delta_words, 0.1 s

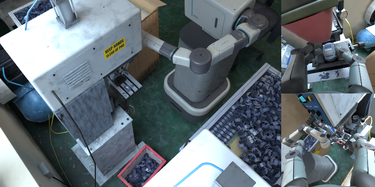R -199 829 1122, 26 47 -85, -90 44 -4, 126, tips 0 -75 146, 12 74 147, -12 74 147. L -175 1188 836, -65 47 -59, -52 29 80, 34, tips 0 26 146, 12 -25 147, -12 -25 147. Camera 2100, -2 87 50, 100 3 0

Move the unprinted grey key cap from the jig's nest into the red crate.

R right 0i500500500m500500500 L left 6 down 7 near 6 tipaway 0 open 1t500500500i500500500m500500500
